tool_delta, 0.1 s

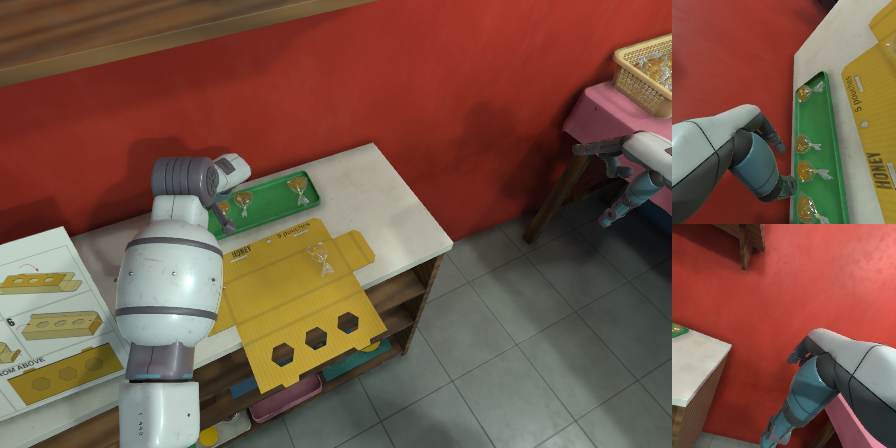R 462 570 502, -26 90 34, -21 -40 89, 83, tips 21 -14 152, 22 126 154, 8 54 93. L -263 698 591, -41 87 27, -54 0 -84, 27, tips 21 -25 153, 22 -91 155, 9 -55 93. Base. Camera 782, -1 81 59, 100 1 0

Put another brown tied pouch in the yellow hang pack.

R500500500500500500501t500500500i500504498m500500500 L501501516507500512499t500500501i499500500m500500500 B500500500
